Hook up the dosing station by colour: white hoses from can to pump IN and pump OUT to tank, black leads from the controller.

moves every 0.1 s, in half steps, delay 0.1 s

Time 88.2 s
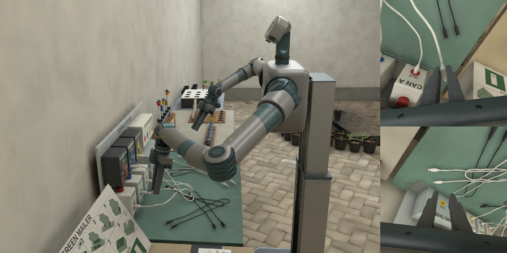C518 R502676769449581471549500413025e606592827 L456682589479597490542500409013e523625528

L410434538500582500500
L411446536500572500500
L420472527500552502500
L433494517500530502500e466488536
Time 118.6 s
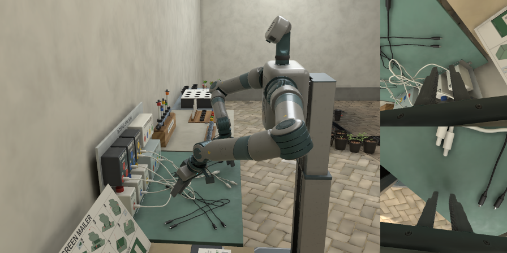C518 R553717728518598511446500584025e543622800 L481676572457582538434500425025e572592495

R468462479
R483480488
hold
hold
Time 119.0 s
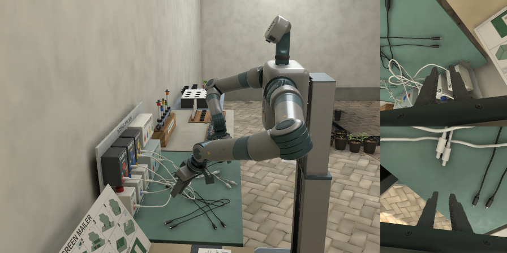C518 R548711724520597513446500584025e537618796 L481676572457582538434500425025e572592495

hold
hold
R502498478500520500500
R501498452500544500500
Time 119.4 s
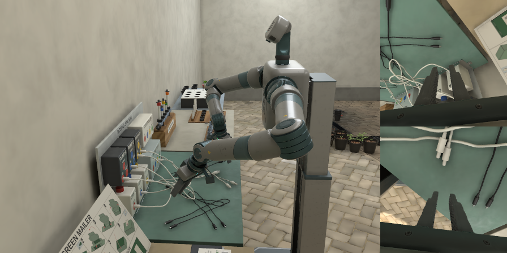C518 R548711724520597513446500584025e536618796 L481676572457582538434500425025e572592495

R500496426500566500500
R498494410500580500500
R496494402500588500500
R497494398498592500500
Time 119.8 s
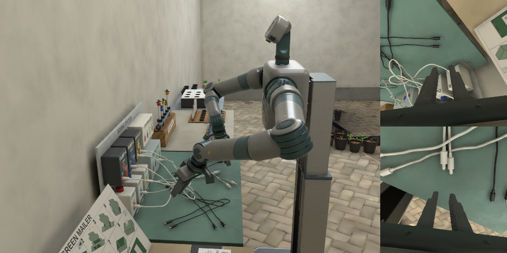C518 R548710712524597505481499598025e534622791 L481676572457582538434500425025e572592495

R495494396498594500500
R495494396500594502500
R493492396500592502500
R493492398500592500500
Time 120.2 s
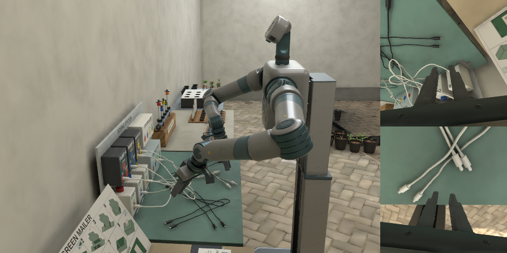C518 R546709694523597492534499594025e532631785 L481676572457582538434500425025e572592495

R493492398498594500500
R494496402498592500500
R493506414498580502500
R495516432500564500500
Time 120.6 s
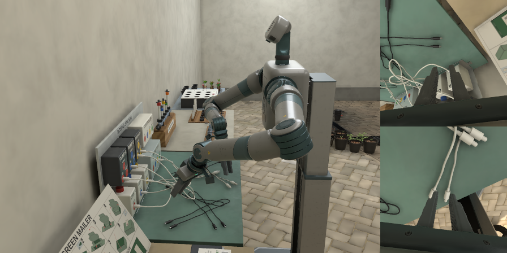C518 R545708677516597482577499564025e532641776 L481676572457582538434500425025e572592495

R498516460500540500500
hold
R502502496
hold
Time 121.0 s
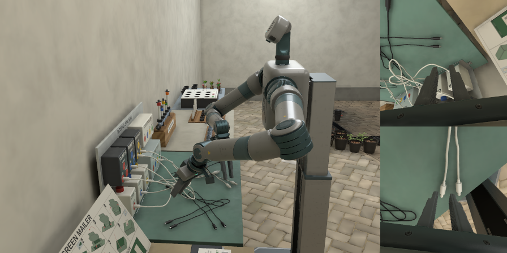C518 R544711670512597479589499545025e533649769 L481676572457582538434500425025e572592495

hold
hold
R500522500
R500542500498500502500
R500554502
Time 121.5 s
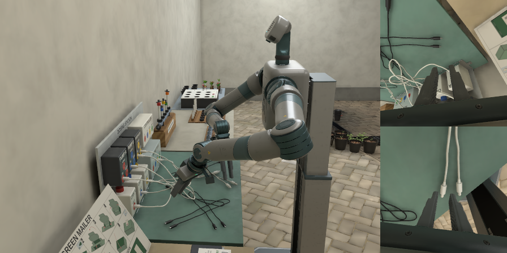C518 R544711670511597479589499545025e534649769 L481676572457582538434500425025e572592495

R500550502
R500540502
R502528502
R502516502
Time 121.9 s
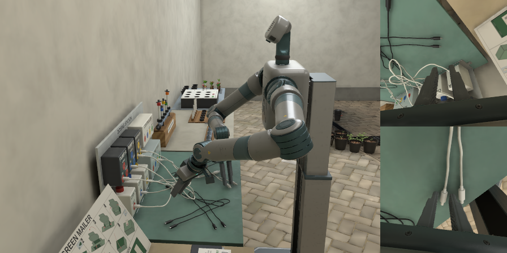C518 R544720670511597478589500545025e537653770 L481676572457582538434500425025e572592495

hold
hold
R502502502500500500475
hold
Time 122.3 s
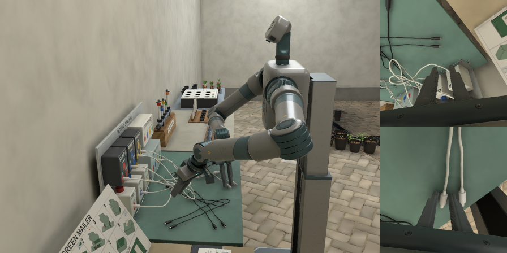C518 R544722670511597478589500545025e538653770 L481676572457582538434500425025e572592495

hold
hold
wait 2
R494470505500504500500
R485438510500512500500
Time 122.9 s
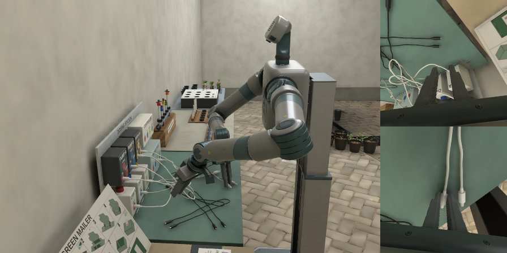C518 R544722670511597478589500545013e538653770 L481676572457582538434500425025e572592495

R456414523500532500500
R428414540500554500500
R403426555500572500500
R388438564500582500500
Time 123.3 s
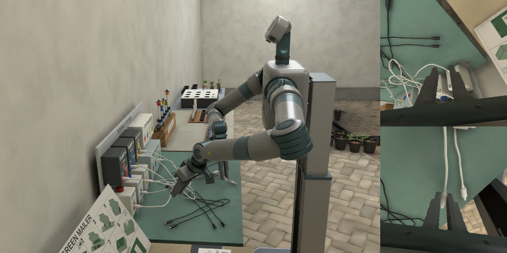C518 R538711673507597477595500530013e536649774 L481676572457582538434500425025e572592495

R380448567500588500500
R377454570500592500500e511466543
R375460570502592502500
R375466574502594502500
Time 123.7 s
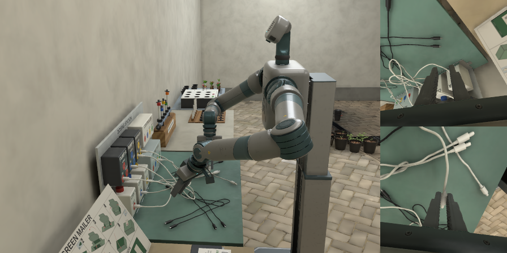C518 R518701684496597476598499481013e539643783 L481676572457582538434500425025e572592495

R375474574502594502500
R375482576500594502500
R375490576500594502500
R378496578500594502500
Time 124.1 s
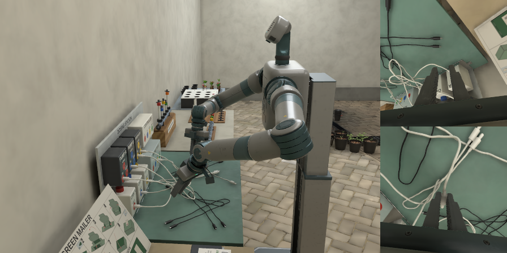C518 R497696696484597482574500433013e539640786 L481676572457582538434500425025e572592495

R378502578500594502500
R380506577502594502500
R383514573502588502500
R392524566502578502500
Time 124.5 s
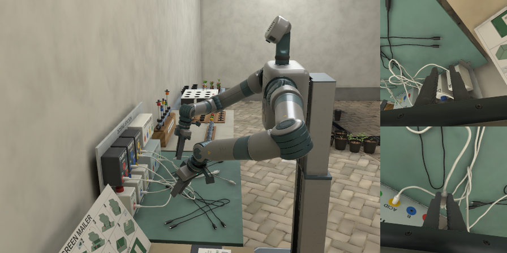C518 R476697709478597493528500404013e538640784 L481676572457582538434500425025e572592495

R413540550500558502500e478510464
R437554533500536502500
R458560519
R473558509
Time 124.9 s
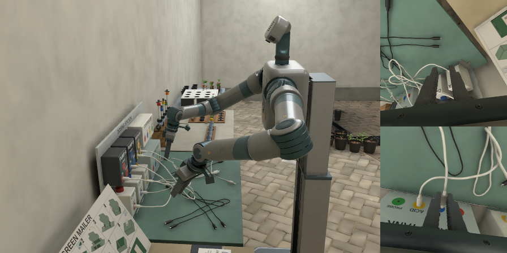C518 R459702718477597502491500400013e534642778 L481676572457582538434500425025e572592495

R484540504
R494520501
R500506500500500500500
hold
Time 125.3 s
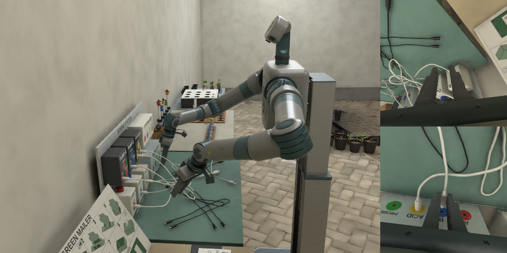C518 R456710719477597503488500401013e534645775 L481676572457582538434500425025e572592495

hold
hold
R490496503
R480494502
